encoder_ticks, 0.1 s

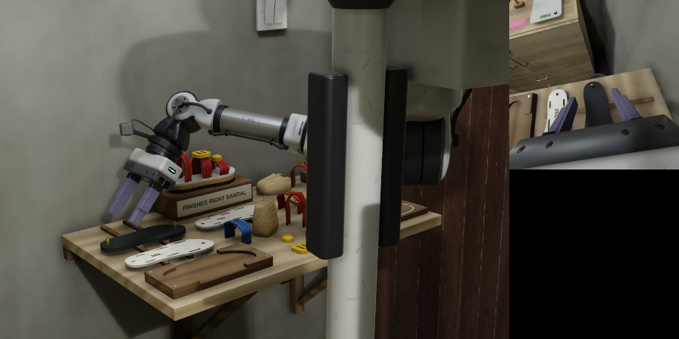R joints 35 74 -79 80 -72 78 -63, 802 185 905, -15 64 -76, 97 23 0, 63. Torso joints 651. Base. Camera -417 518 1328, 86 -43 -27, -45 -89 -3
2447,2889,1149,2953,1228,2931,1332,63,651,0,0,2048

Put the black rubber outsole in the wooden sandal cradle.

2456,2866,1137,2950,1219,2920,1312,63,651,0,0,2048
